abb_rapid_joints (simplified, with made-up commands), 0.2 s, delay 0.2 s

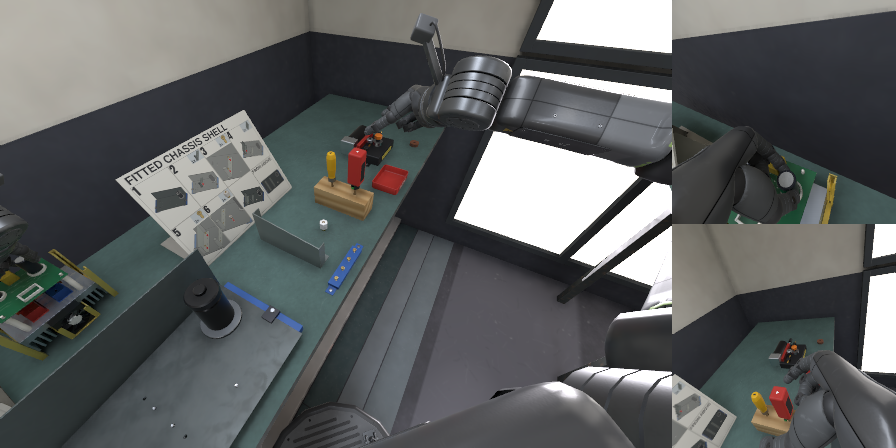R joints 108 66 -97 118 -130 61 -53, 537 -256 383, 55 54 -64, 71 -71 0, 47, tips 15 4 125, 15 89 125, 6 44 74, -10 40 66, -21 39 60. L joints 97 58 -118 77 -127 71 -44, 558 532 170, 41 4 -91, 7 -100 -1, 10, tips 15 -29 124, 15 -63 125, 7 -45 64, -10 -42 56, -22 -42 51. Torso joints 388. Base. Head -16 47. Camera 59 -29 632, 66 -18 -73, -27 -96 -1
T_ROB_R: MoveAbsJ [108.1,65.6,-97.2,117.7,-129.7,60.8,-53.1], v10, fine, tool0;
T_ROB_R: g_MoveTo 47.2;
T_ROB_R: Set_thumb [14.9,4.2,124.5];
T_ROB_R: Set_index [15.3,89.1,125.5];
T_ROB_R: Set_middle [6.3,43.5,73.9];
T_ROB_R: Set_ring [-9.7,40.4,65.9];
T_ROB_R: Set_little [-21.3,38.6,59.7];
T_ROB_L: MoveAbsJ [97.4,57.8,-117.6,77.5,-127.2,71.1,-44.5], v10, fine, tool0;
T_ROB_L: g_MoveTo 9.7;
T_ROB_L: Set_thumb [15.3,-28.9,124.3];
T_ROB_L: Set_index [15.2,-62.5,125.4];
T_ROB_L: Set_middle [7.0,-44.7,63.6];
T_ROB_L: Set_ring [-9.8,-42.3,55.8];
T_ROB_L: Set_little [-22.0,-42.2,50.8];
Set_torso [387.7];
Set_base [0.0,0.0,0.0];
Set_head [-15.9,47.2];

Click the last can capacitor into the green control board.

T_ROB_R: g_MoveTo 47.1;
T_ROB_R: Set_thumb [14.9,4.1,124.5];
T_ROB_R: Set_index [15.2,89.0,125.5];
T_ROB_R: Set_middle [6.3,43.7,73.7];
T_ROB_R: Set_ring [-9.7,40.4,65.3];
T_ROB_R: Set_little [-21.1,38.6,59.7];
T_ROB_L: MoveAbsJ [96.6,57.5,-117.6,77.1,-127.5,70.5,-44.0], v20, fine, tool0;
T_ROB_L: g_MoveTo 0.0;
T_ROB_L: Set_thumb [17.2,-49.5,117.4];
T_ROB_L: Set_index [18.6,-42.6,118.3];
T_ROB_L: Set_middle [6.9,-44.7,63.5];
T_ROB_L: Set_ring [-9.8,-42.1,55.9];
T_ROB_L: Set_little [-21.5,-41.8,51.2];
Set_base [0.1,0.0,0.0];
Set_head [-15.8,47.1];
